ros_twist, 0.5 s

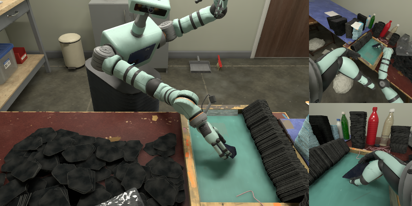R 872 -228 65, 53 46 -71, 71 -70 7, 50, tips 13 8 105, 17 70 105, 3 72 106. L 509 98 381, -11 -79 -61, -92 -15 36, 81, tips 13 10 103, 18 -89 104, 3 -89 105. Camera 1084 -772 679, -56 55 -62, 70 71 0

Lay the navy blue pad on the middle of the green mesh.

right_twist: {linear: {x: 0.019, y: 0.018, z: -0.033}, angular: {x: 0.00, y: 0.00, z: 0.00}}
right_gripper: {position: 0.048}
right_thumb: {thumb_x: 0.000, thumb_y: 0.000, thumb_z: 0.000}
right_index: {index_x: 0.000, index_y: 0.000, index_z: 0.000}
right_middle: {middle_x: 0.000, middle_y: 0.000, middle_z: 0.000}
left_twist: {linear: {x: 0.000, y: 0.000, z: 0.000}, angular: {x: 0.00, y: 0.00, z: 0.00}}
left_gripper: {position: 0.081}
left_thumb: {thumb_x: 0.000, thumb_y: 0.000, thumb_z: 0.000}
left_index: {index_x: 0.000, index_y: 0.000, index_z: 0.000}
left_middle: {middle_x: 0.000, middle_y: 0.000, middle_z: 0.000}
